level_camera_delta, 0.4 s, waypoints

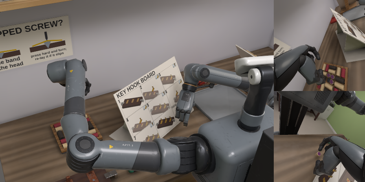R 227 932 1039, 0 100 0, -42 0 -91, 19, tips 17 22 108, 26 71 110, 6 44 73, -13 41 65. L -223 801 1027, -1 100 1, -30 0 -95, 19, tips 17 -22 108, 26 -71 109, 6 -44 75, -13 -41 66. Base. Camera 1793, 1 60 80, 100 -1 0

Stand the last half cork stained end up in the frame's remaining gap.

R572475560500500499499t500500500i500501500m500500502r500499501 L567441452499526499499t500500500i500500500m500500499r500500500 B500500500
